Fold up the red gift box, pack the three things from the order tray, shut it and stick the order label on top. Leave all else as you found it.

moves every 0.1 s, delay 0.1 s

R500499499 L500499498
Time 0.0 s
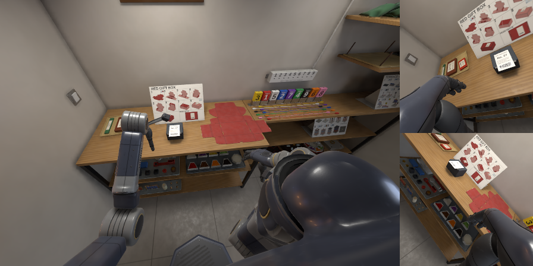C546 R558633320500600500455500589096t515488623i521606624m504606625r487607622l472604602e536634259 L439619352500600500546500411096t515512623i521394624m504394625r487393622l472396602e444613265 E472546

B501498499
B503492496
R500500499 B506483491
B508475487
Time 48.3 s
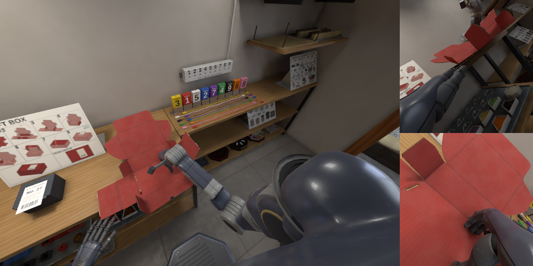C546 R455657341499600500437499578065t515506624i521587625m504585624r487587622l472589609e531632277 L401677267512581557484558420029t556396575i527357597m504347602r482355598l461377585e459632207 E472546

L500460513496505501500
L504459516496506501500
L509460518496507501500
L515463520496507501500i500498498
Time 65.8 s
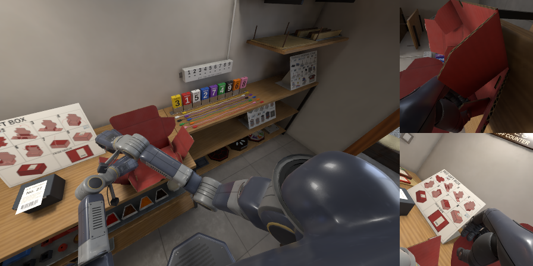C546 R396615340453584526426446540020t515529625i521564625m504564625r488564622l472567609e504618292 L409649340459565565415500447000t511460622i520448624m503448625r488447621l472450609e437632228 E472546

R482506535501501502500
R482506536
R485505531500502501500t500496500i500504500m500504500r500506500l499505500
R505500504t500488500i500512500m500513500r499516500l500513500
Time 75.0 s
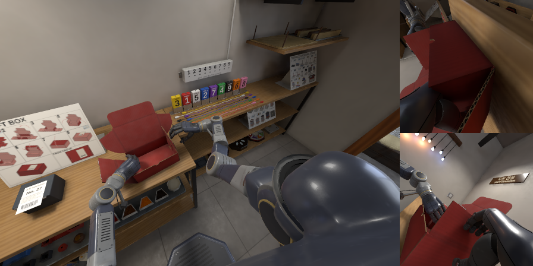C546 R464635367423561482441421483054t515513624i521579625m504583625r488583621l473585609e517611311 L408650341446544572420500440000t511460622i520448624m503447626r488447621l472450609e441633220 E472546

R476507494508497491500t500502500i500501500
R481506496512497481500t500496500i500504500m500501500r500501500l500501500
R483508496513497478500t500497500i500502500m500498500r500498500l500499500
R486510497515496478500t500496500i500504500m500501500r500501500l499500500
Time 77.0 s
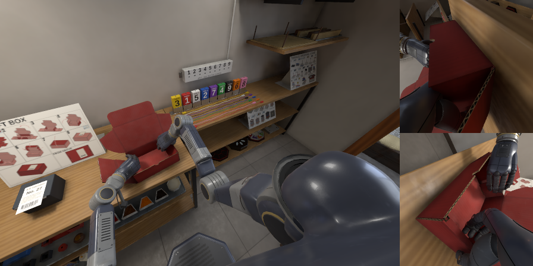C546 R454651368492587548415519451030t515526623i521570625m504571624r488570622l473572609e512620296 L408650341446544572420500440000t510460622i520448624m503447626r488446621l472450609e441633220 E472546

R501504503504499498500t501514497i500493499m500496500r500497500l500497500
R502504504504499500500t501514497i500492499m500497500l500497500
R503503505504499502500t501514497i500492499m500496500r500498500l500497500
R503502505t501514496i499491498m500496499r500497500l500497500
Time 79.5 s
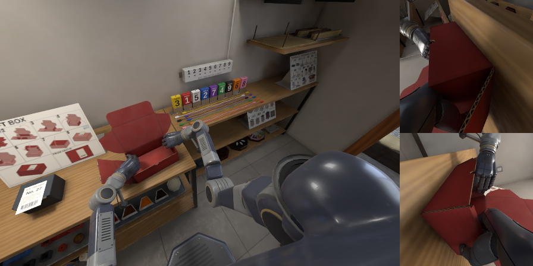C546 R456652370459577549415487449006t514537623i521557624m505559624r487561622l472563610e517625290 L408650341446545571420500439004t510464623i520445624m503444626r488444621l472447609e441633219 E472546

R500506498506501500500t501506498i500501500l501497499 L501504499t504513501i500489501m500488500r500491500l500487500
Rm500498499r501497499 L501503499t504511501m501491500r500491501
R500504498500500500500i500499500r500498499 L501502500t503504501i501495501l500492500
Ri500498500m500497500l501499500 L501501500t501499501l501495500
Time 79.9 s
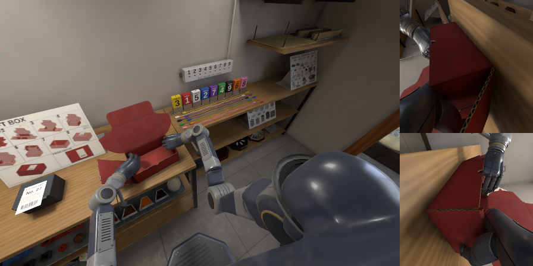C546 R456652370459574554415490449007t514537623i521558624m504558623r488560621l472562609e519626287 L408649340446544571420500440027t514475624i520434625m503433626r488434621l472434609e442633219 E472546

Rt502506499 L504490495r500499500
Rr500499500 L508474489t500499500i500499500r500499500
Rm500497499 L510463484501500498500t500509500i500491500m500491500r500491500l500491500
Rt502508498i500498499 L510463480500499494500t500515500i500485500m500485500r500489500l500487500
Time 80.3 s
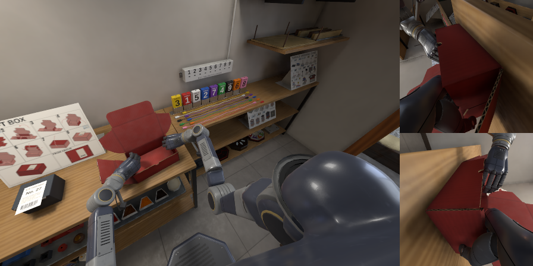C546 R456652370459574554415490449006t514536624i521557624m504558624r487560621l473562609e519626287 L411642337446543572420500440027t515474624i521432626m504432626r488432622l473430609e444634216 E472546

R501505499m500496498r500498499 L508472476498498488500r500489500
R500508499 L505484473495497480500r500492500l500493500
R500511499t503507498m500496499 L504491473494497475500l500496500
R501514498i500499500 L503494473494497474500
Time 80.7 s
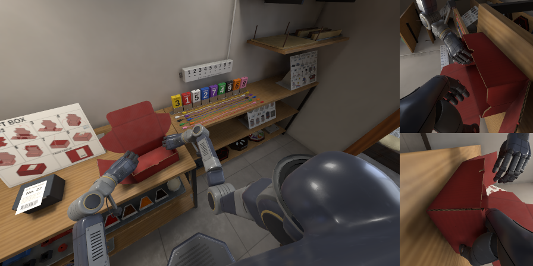C546 R456653371459573554415490449006t513536624i521556624m504558623r487560621l473562609e519626287 L414632326455558568423515437055t514488624i521418626m504418626r488419622l473416610e445634213 E472546

R501514498r500499500 L503495473494496474500
R501516498t504508498 L502495473494496474500
R501518498 L502495474494496474500
R501519498t503510497m500499500l500499500 L502496474494497474500
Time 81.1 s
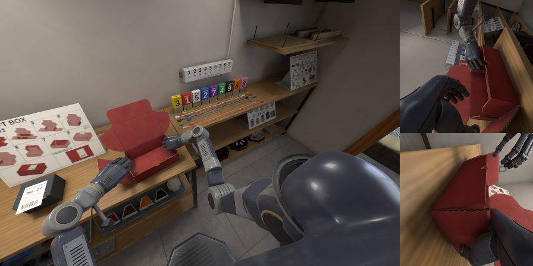C546 R456654371459574554415489449006t513536624i521556624m504557624r487560621l473561609e519626288 L416630314478576561437537431056t514489624i521418626m504418626r488417622l473415610e447634212 E472546

R501520498 L502496474493497474500
R501521499 L501496474493496474500
R501521499 L497502472497494475500
R501521498 L491512469503492478500
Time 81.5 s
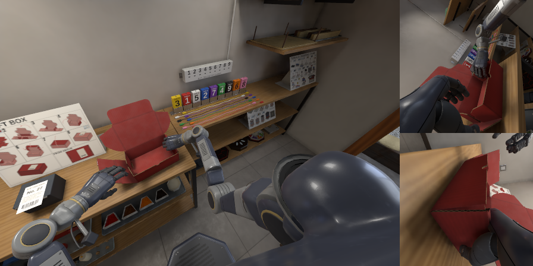C546 R456655372460575553414490450006t512536623i521556624m504558624r487560621l472561609e518626289 L418628302507584553459551424056t514489624i521418626m504418626r488417622l473415610e450634210 E472546

L484523468509489483500
L477531470514485490500
L480526479512487495500
L490513492506494498500
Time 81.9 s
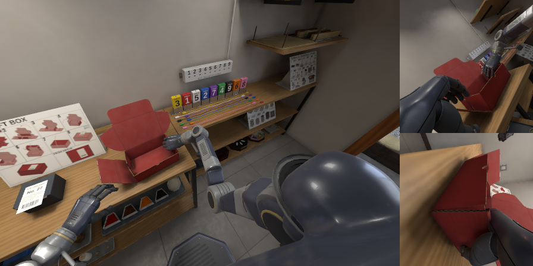C546 R456655372460575553414490450006t512536623i521556624m504558624r487560621l472561609e518626290 L410638289514573567486569429056t514489624i521418626m504418626r488417622l473415610e463631201 E472546

L497504501501499500500
L500501503
R500520498503499500500
R500518498504499498500
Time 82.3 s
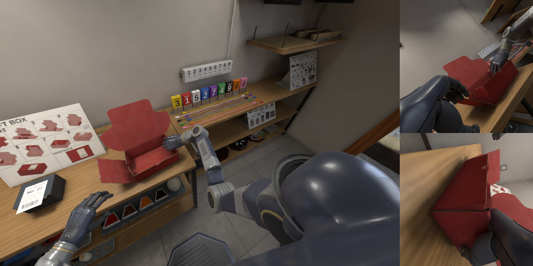C546 R456655371460575553414490450006t512536623i521556624m504558624r487560621l472561609e518626289 L409639288512570570488571431056t514489624i521418626m504418626r488417622l473415610e463630201 E472546

R500517498505498496500
R500515498506498495500
R500514498505499496500
Ri500498499l500499500
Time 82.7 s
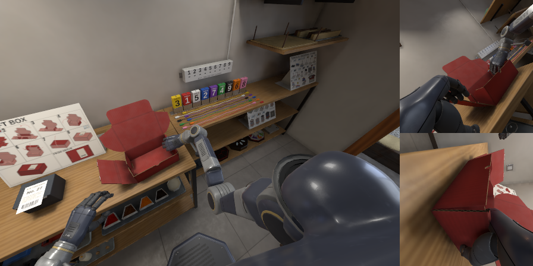C546 R456655371466575557414499449006t512537623i521557624m504558624r487560621l473561609e518626288 L409639287512571570488571430056t514489624i521418626m504418626r488417622l473415610e463630200 E472546

hold
hold
Rt504512496i500496499m501497499l500499500
Rt505522491i499491497m501495498r501498499l500498499
Rt507529487i499487495m501493497r501497499
Rt507529486
Ri499486494m500492497
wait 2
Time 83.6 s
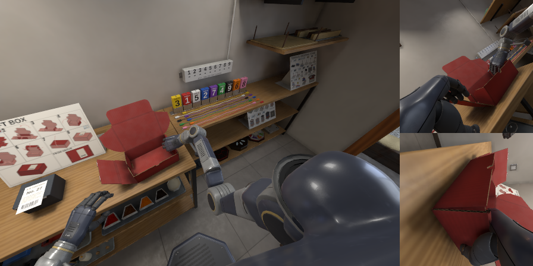C546 R456655371466575557414500449004t512538623i520556624m504558624r488559621l472559609e518626288 L409639287512571570488571431056t514489624i521418626m504418626r488417622l473415610e463630200 E472546

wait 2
R500516499500499503500t506523490i501490496m501494498
R499518500498499505500t505519492i501492497m501495498r500499500
R499519500497499506500t505517494i500494498m500496499l501500500
R500520500498499507500t504515495i500495499m500497499
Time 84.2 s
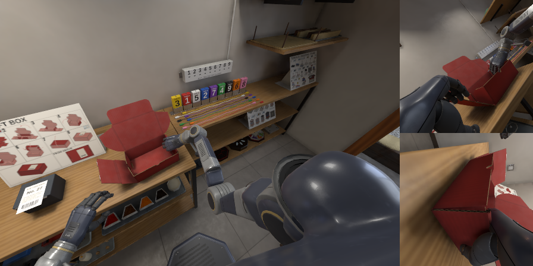C546 R455655372463575555414495449004t512537623i521556624m505557624r488559621l472559609e518626290 L409639288512570570487571431056t514489624i521418626m504418626r488417622l473415610e463630201 E472546

R499521500499498505500t504513496i500496499
R499522500t504513496i500497499m500498499
Rt504512496l499500500
Ri500498499
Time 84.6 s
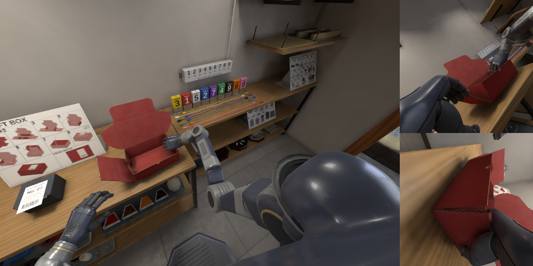C546 R455655372460575553414490449005t512536623i521556624m504557624r488559621l473559609e518626290 L409639288512570570487571431056t514489624i521418626m504418626r488417622l473415610e463630201 E472546

Rt504511497
hold
Rm500499500
Rt504511497
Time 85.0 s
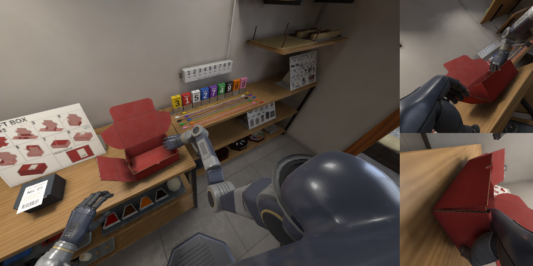C546 R455655372460575553414490449005t512536624i521556624m504557624r488559621l472560609e518626290 L409639288512570570488571431056t514489624i521418626m504418626r488417622l473415610e463630201 E472546

hold
Rt504510497
R499521499
hold
hold
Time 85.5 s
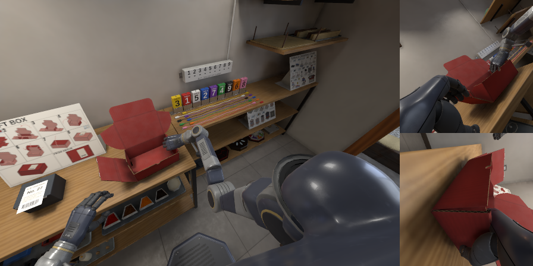C546 R455655372460575552414490449006t512536624i521555624m504557625r488559621l472560609e518626290 L409639288512570570488571431056t514489624i521418626m504418626r488417622l473415610e463630201 E472546

R498523499
R498524498
R497525498i499499500
R497526498
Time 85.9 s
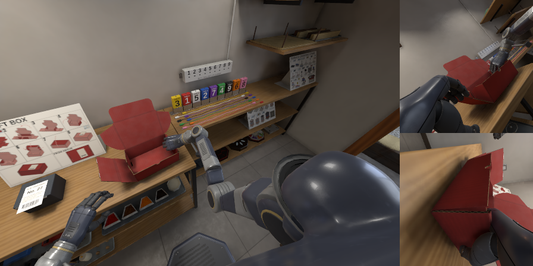C546 R455655372460575553414490450006t512535624i521555624m504557625r488559621l472560609e518626290 L409639288512570570487571431056t514489624i521418626m504418626r488417622l473415610e463630201 E472546

R497526498
hold
hold
hold
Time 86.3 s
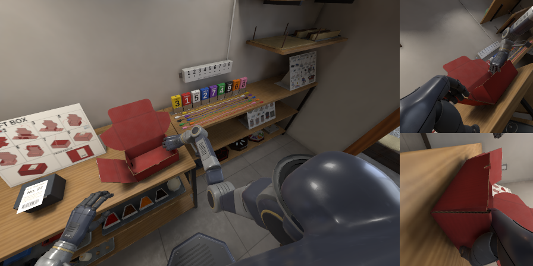C546 R455656372461575553414490450006t511535624i520555624m504557625r488559621l472560609e518626290 L409639288512570570487571431056t514489624i521418626m504418626r488417622l473415610e462630201 E472546

hold
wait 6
L506486520494505504500t501491500i500508500m500509500r500509500l500507500
L513470537488511509500t501487500i500512500m500512500r500512500l500511500
L514466545485513512500t500488500i500512500m500512500r500512500l500510500
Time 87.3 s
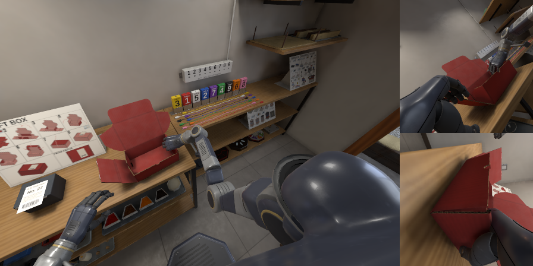C546 R455656372461575553414490450006t511535624i520555624m504557625r488559621l472560609e517626291 L411635293513575565480566428048t515485624i521422626m504422626r488422622l473419610e456632205 E472546

L511470547486513514500t500496499i500502499m500501499r500506499l500507500
L501483548490513520500t501486496i499507498m500504498l500504500
L491497549495514525500t500501500i500502500m500501500r500501500
L486505549498514528500t501490498i500508499m501505499
